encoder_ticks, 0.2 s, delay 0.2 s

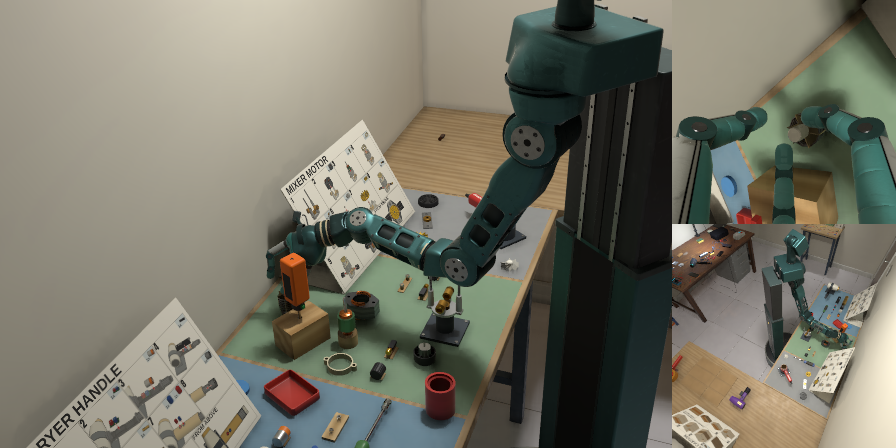R joints 64 18 78 59 -38 119, 427 -462 96, 52 -31 -80, -69 41 -60, 38, tips 0 -27 152, 24 14 153, -24 14 153. Torso joints 702. Base. Camera 878 966 1134, -33 -79 -52, -90 43 -8
2772,2256,2939,2719,1613,3403,38,0,-27,152,24,14,153,-24,14,153,702,0,0,2048

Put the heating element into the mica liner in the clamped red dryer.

2772,2257,2973,2683,1594,3449,37,0,-27,152,23,14,153,-24,14,152,701,0,0,2048
